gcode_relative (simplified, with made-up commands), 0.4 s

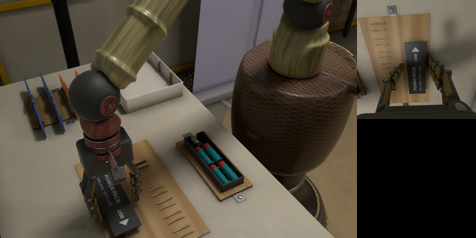R 729 19 38, -1 -1 -100, 96 -27 0, 76. Camera 951 455 650, -53 -56 -64, -73 69 -1

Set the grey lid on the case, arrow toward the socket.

G91 G1 X0.0 Y0.0 Z0.0 A0.0 B0.0 C0.0 S49.0
